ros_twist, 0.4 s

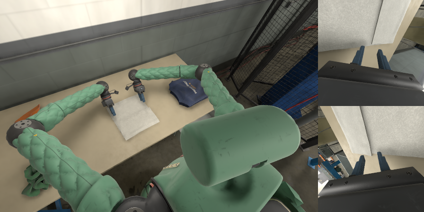R 726 -155 876, -59 0 -81, 81 0 -59, 37. L 729 94 876, -58 0 -81, -81 0 58, 38. Base. Camera 113 201 1828, 43 -38 -82, -56 -83 9

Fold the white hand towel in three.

right_twist: {linear: {x: 0.112, y: 0.003, z: 0.019}, angular: {x: 0.01, y: -0.64, z: 0.00}}
right_gripper: {position: 0.041}
left_twist: {linear: {x: 0.103, y: 0.002, z: 0.022}, angular: {x: -0.01, y: -0.63, z: 0.00}}
left_gripper: {position: 0.038}
cmd_vel: {linear: {x: 0.000, y: 0.000}, angular: {z: 0.000}}
